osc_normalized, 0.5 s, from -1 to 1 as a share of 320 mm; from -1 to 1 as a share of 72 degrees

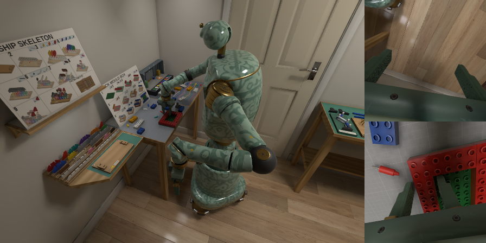R 425 -117 31, 0 -1 -100, -99 16 0, 41. L 216 470 83, 0 0 -100, 0 100 0, 110. Base. Camera 121 941 792, 14 -78 -61, -98 -18 0

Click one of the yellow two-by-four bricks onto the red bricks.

[-0.012, -0.277, 0.150, 0.045, -0.015, -0.325, -0.37, 0.000, 0.000, 0.000, 0.000, 0.000, 0.000, -1.00, 0.000, 0.000, 0.000]
